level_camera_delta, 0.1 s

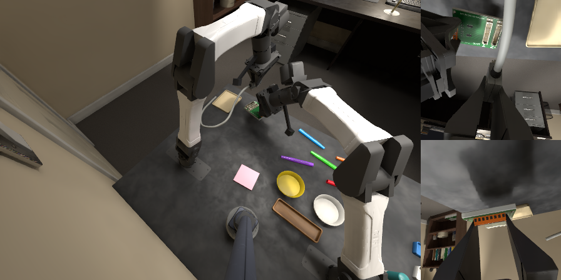R 231 546 476, -32 77 54, -82 5 -56, 40. L 176 442 538, 33 92 20, -61 4 79, 14. Camera 631, 0 85 53, 100 0 0

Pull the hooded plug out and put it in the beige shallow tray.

R495518504501500504495 L488514514499490500495
